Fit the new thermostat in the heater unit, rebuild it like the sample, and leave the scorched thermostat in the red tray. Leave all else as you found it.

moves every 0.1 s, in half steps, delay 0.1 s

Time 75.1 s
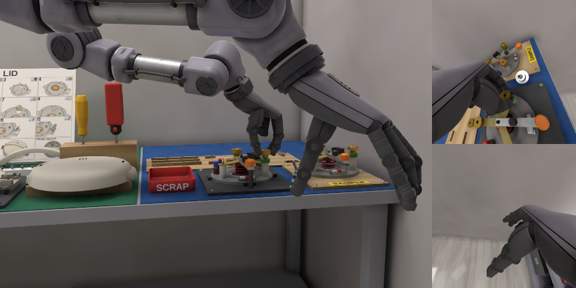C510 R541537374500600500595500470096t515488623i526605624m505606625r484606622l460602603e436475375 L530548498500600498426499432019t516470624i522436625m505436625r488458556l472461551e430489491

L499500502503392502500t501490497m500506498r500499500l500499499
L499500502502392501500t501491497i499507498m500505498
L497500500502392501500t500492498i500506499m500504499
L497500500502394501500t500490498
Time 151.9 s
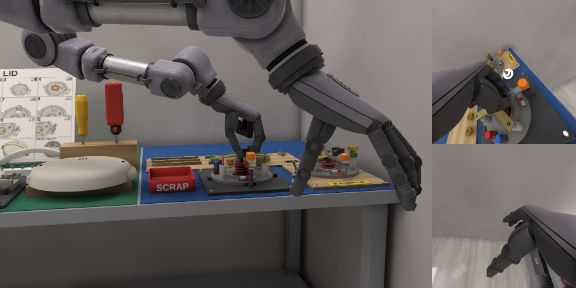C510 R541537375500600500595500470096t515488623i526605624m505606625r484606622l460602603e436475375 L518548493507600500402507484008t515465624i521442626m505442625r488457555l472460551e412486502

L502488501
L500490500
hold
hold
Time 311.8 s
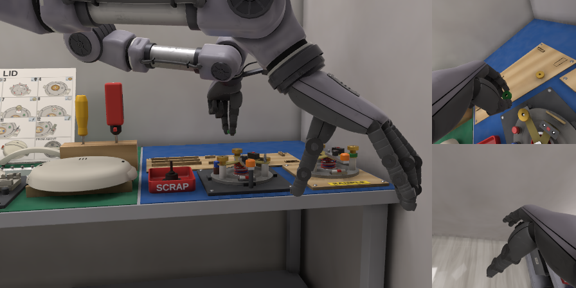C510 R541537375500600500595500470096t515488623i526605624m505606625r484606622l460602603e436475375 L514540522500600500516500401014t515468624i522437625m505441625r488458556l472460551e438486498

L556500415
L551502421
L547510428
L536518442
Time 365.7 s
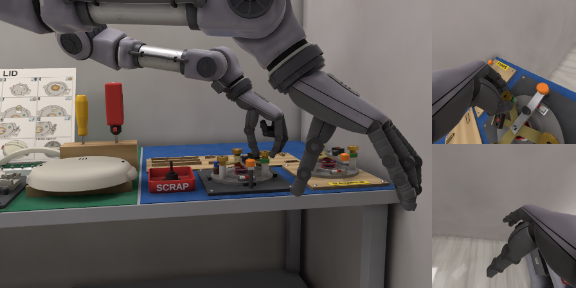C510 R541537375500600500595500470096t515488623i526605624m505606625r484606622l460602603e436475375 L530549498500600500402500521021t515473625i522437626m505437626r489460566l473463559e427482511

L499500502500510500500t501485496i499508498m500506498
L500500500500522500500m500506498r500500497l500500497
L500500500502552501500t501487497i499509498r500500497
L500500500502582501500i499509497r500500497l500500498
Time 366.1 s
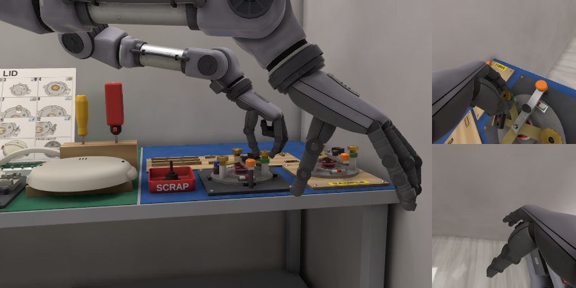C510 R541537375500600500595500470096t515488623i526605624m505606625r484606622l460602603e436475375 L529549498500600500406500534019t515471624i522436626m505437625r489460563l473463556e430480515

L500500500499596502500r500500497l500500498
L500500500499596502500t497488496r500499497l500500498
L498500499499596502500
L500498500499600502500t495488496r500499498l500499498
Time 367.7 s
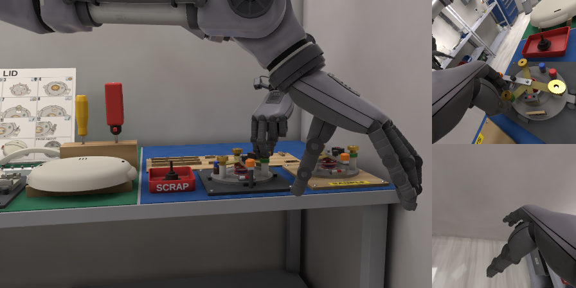C510 R541537375500600500595500470096t515488623i526605624m505606625r484606622l460602603e436475375 L530549498500600500552500585019t513472624i522436626m505440625r488457556l472460551e478464495

Lm500499500
L499500502i500499500
L499500502500500500500t500500499i500499500m500499500
Lt500502500i500497500m500498500
Lt501506500i501493500m500492500r500501502l500501502
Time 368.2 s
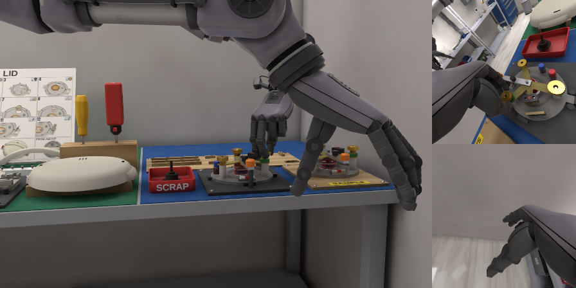C510 R541537375500600500595500470096t515488623i526605624m505606625r484606622l460602603e436475375 L529549498500600500552500585023t513474624i522434626m505437625r488457556l472460551e478464496

Lt502508500i501491500m500487500r500502506l500501504
Lt502508500i501491499m500488500r500503507l501502505
Lt501504500r500502506l500501505
Li500498500r500501504l500501504
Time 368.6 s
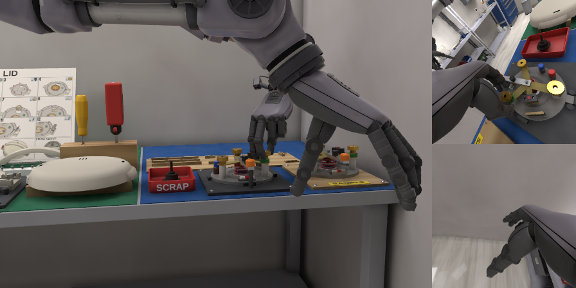C510 R541537375500600500595500470096t515488623i526605624m505606625r484606622l460602603e436475375 L529549498500600500552500585044t515483624i523424625m505424625r489460563l473462556e478464496

Lr500500503l500500503
hold
L500498500
L500488500
L502474501
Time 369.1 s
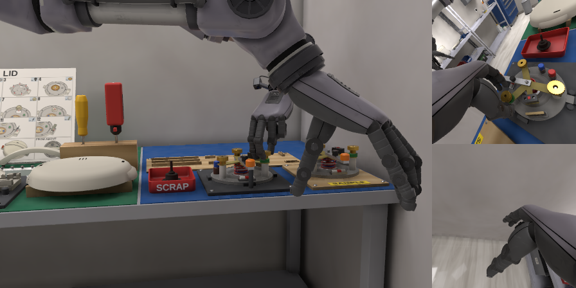C510 R541537375500600500595500470096t515488623i526605624m505606625r484606622l460602603e436475375 L529548498500600500552500585044t515483624i523424626m505423625r489460566l473462559e477465496

L500454500500496500500
L499440502500490500500
L490450507500468500500
L486470509500438500500
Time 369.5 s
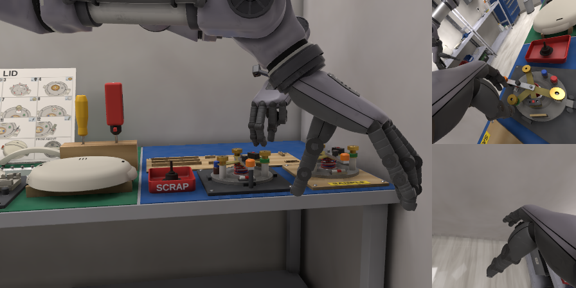C510 R541537375500600500595500470096t515488623i526605624m505606625r484606622l460602603e436475374 L529538498501600501547499588044t515483624i523424626m505423625r489460566l473462559e466469507

L479486512497424500500
L479490512497418500500
L482492511498418499500
L482494511498418499500
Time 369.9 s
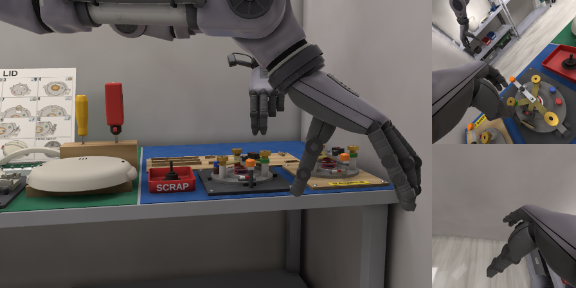C510 R541537375500600500595500470096t515488623i526605624m505606625r484606622l460602603e436475374 L525534501499600502493498600044t515483624i523424626m505423625r489460566l473462559e446468526

L482494511497418498500
L483492512497418498500
L482492511498420499500
L483492510498418499500
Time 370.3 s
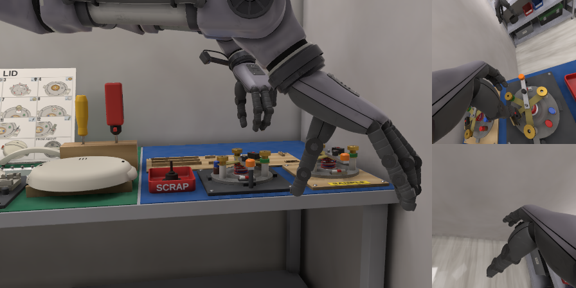C510 R540537375500600500595500470096t515488623i526605624m505606625r484606622l460602603e436475374 L521533503499600501438499578044t515483624i523424626m505423625r489460566l473462559e430461538

L483492510500418497500
L483492510500418497500
L482492511500418497500
L483494512501420498500
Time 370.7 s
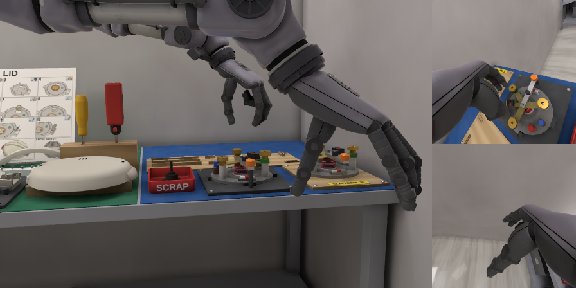C510 R540537375500600500595500470096t515488623i526605624m505606625r484606622l460602603e436475374 L517531505499600499404499528044t515483624i523424626m505423625r489460566l473462559e417465536

L483494512501420498500
L484494511501422498500
L486494512503430500500
L488496509502444501500
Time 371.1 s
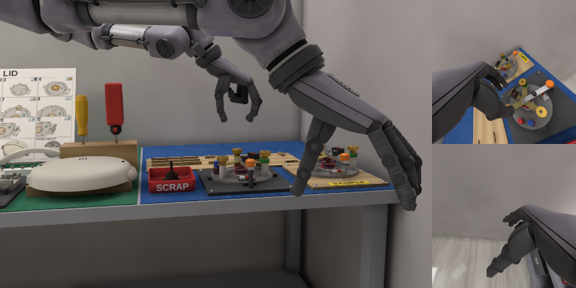C510 R540537375500600500595500470096t515488623i526605624m505606625r484606622l460602603e436475375 L513529507500600499404500470044t515483624i523424626m505423625r489460566l473462559e411474524

L494498505502468501500
L498500503
hold
hold
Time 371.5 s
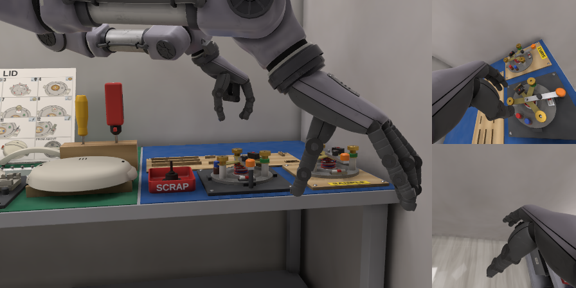C510 R541537375500600500595500470096t515488623i526605624m505606625r484606622l460602603e436475375 L512529508500600500412500452044t515483624i523424626m505423625r489460566l473462559e411477521

hold
L500500500500498500500
hold
L500500500500500500500
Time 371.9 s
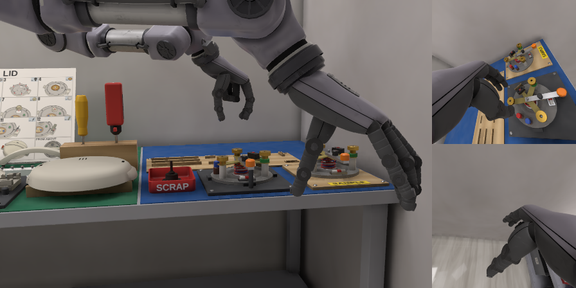C510 R541537375500600500595500470096t515488623i526605624m505606625r484606622l460602603e436475375 L512529508500600500413500451044t515483624i523424626m505423625r489460566l473462559e411477520

hold
hold
hold
hold
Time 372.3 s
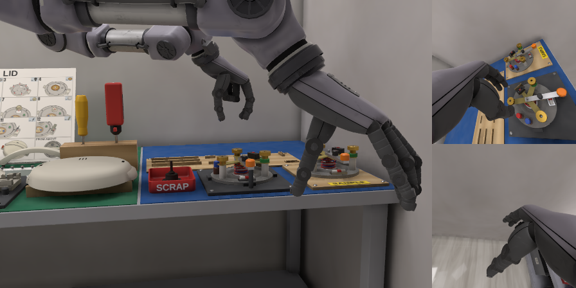C510 R541537375500600500595500470096t515488623i526605624m505606625r484606622l460602603e436475375 L512529508500600500412500452044t515483624i523424626m505423625r489460566l473462559e411477520

hold
hold
hold
hold
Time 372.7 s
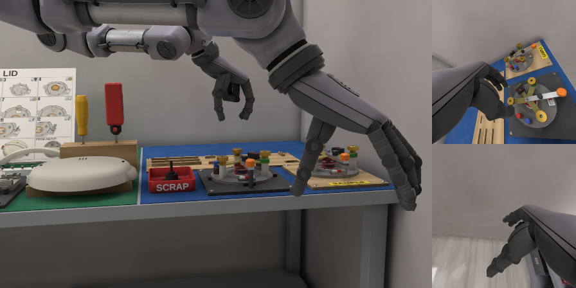C510 R541537375500600500595500470096t515488623i526605624m505606625r484606622l460602603e436475375 L512529508500600500412500452044t515483624i523424626m505423625r489460566l473462559e411477520

done
